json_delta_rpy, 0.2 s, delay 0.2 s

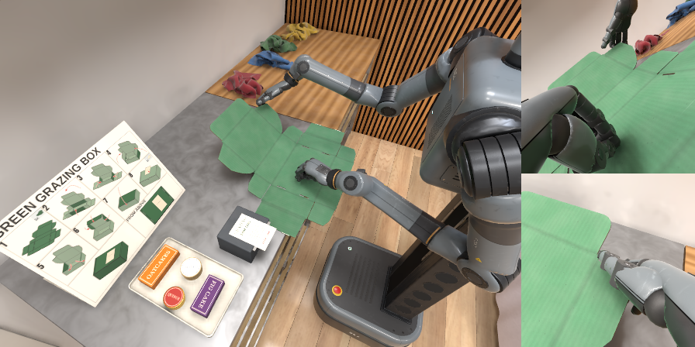R 647 -199 887, -13 45 -88, 99 15 -8, 0, tips 67 95 80, 27 82 105, 6 85 111, -16 79 106. L 414 9 816, 45 -13 -88, -84 26 -47, 0, tips 15 -47 120, 24 -51 124, 6 -52 124, -13 -52 121. Base. Camera 266 657 1555, 30 -59 -75, -89 -45 -1

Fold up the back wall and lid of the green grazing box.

{"right": {"position": {"x": -32.8, "y": -0.7, "z": 25.3}, "rotation": {"roll": 0.0, "pitch": -0.4, "yaw": 0.9}, "index": {"index_x": -0.3, "index_y": -1.2, "index_z": -0.3}}}
